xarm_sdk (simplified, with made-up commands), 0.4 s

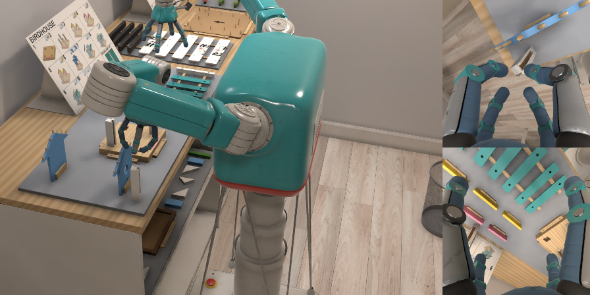R 428 -310 245, 0 1 -100, 0 100 1, 126, tips 0 -73 123, 72 0 123, 0 72 123, -72 0 123. L 334 200 175, 18 25 -95, 30 -93 -19, 30, tips 0 22 123, 22 0 123, 0 -22 123, -22 0 123. Base. Camera -193 1414 1083, 19 -80 -57, -97 -26 4
right.set_servo_cartesian([428.3, -309.6, 245.3, 179.4, 0.0, 179.9])
right.set_gripper_position(850)
right.move_thumb(0.0, -72.6, 123.2)
right.move_index(72.5, 0.0, 123.2)
right.move_middle(0.0, 72.5, 123.2)
right.move_ring(-72.4, 0.0, 123.3)
left.set_servo_cartesian([333.6, 199.7, 175.4, -168.7, -14.3, 15.3])
left.set_gripper_position(203)
left.move_thumb(0.0, 21.7, 123.2)
left.move_index(22.1, 0.0, 123.2)
left.move_middle(0.0, -21.8, 122.8)
left.move_ring(-22.1, 0.0, 123.0)
base.move(0.0, 0.0, 0.0)

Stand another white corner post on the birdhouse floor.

right.set_servo_cartesian([428.5, -309.9, 244.9, 179.4, 0.0, 179.9])
right.move_thumb(0.0, -72.5, 123.2)
right.move_index(72.3, 0.0, 123.3)
right.move_middle(0.0, 72.3, 123.3)
right.move_ring(-72.3, 0.0, 123.3)
left.set_servo_cartesian([330.3, 217.5, 153.9, -166.0, -14.0, 9.8])
left.set_gripper_position(205)
left.move_thumb(0.0, 21.7, 123.3)
left.move_index(22.7, 0.0, 123.3)
left.move_middle(0.0, -22.1, 122.9)
left.move_ring(-21.9, 0.0, 123.0)
